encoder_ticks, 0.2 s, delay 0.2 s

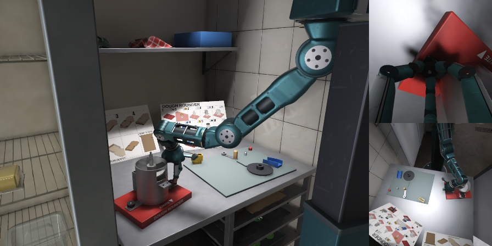R joints -49 37 55 -31 -98 -80, 427 345 55, -8 11 -99, -59 80 14, 21, tips 0 -21 152, 15 9 152, -15 9 152. Torso joints 759. Base. Camera -501 547 601, 92 -26 -29, -27 -96 -1
1490,2465,2675,1690,933,1137,21,0,-21,152,15,9,152,-15,9,152,759,0,0,2048

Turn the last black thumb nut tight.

1496,2491,2627,1716,868,1294,20,0,10,133,-19,-13,122,19,-11,124,759,0,0,2048
